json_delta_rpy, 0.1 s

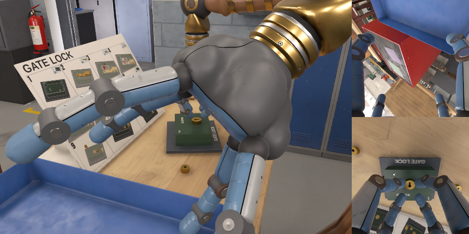R 547 -65 941, 0 0 -100, 61 79 0, 36, tips 0 -28 179, 27 0 179, 0 28 179, -27 0 179. L 586 482 1090, 69 32 -64, -49 -45 -75, 195, tips 0 110 179, 110 0 179, 0 -110 179, -110 0 179. Base. Camera 517 700 1274, 10 -90 -42, -99 -10 -2

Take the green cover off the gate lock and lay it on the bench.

{"right": {"position": {"x": -0.3, "y": -0.1, "z": 0.0}, "rotation": {"roll": -0.1, "pitch": 0.1, "yaw": -0.1}}}
